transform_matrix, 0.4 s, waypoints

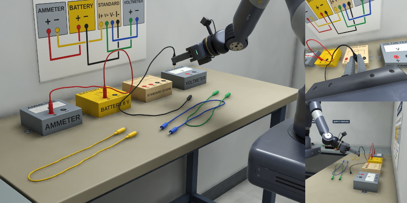R 653 -227 141, 88 19 -43, 21 -98 -1, 10. Camera -202 862 472, 63 -71 -33, -75 -66 1
matrix: 0.417 0.212 0.884 0.653 0.086 -0.977 0.194 -0.227 0.905 -0.005 -0.426 0.141; gripper: 0.010

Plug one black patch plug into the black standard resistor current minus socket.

matrix: 0.417 0.212 0.884 0.702 0.086 -0.977 0.194 -0.238 0.905 -0.005 -0.426 0.126; gripper: 0.000
